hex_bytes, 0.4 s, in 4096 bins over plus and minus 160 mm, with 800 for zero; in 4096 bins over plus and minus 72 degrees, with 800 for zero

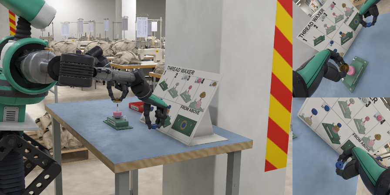R 35 373 1394, 1 100 0, 81 -1 58, 21, tips 15 28 124, 24 64 126, 6 63 125, -10 41 61, -21 40 55. L -128 311 1628, 0 100 -1, -100 0 3, 21, tips 15 -29 124, 24 -65 125, 6 -63 124, -10 -43 56, -22 -42 51. Base. Camera 438, 0 19 98, 100 -1 0

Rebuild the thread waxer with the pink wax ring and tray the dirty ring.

800800800800800800F068008008008008008008008008008008008008008008008007F78387FF8007FBF04800800800800800800800800800800800800800800800800800800
